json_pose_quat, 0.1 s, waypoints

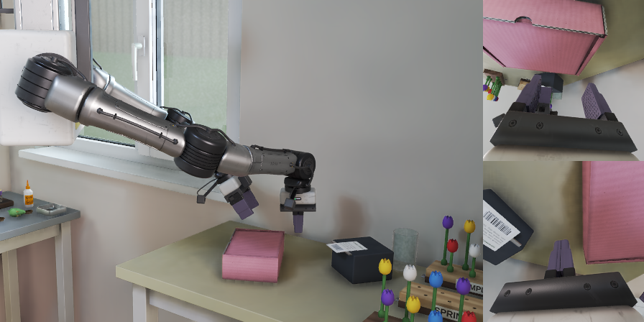R 667 -103 1053, 6 1 -100, -97 26 -5, 0. L 543 -16 1080, 53 -18 -83, 35 94 2, 70. Base. Camera 268 -1652 1573, 15 97 -21, 99 -15 2
{"right": {"position": [0.667, -0.103, 1.053], "rotation": [0.027, -0.610, 0.792, -0.014], "gripper": 0.000}, "left": {"position": [0.543, -0.016, 1.080], "rotation": [0.292, 0.171, 0.940, -0.043], "gripper": 0.070}, "base": [0.000, 0.000, 0.000]}

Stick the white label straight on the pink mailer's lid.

{"right": {"position": [0.662, -0.138, 1.056], "rotation": [0.147, -0.648, 0.744, -0.074], "gripper": 0.024}, "left": {"position": [0.559, -0.029, 1.078], "rotation": [0.227, 0.334, 0.914, -0.039], "gripper": 0.030}}
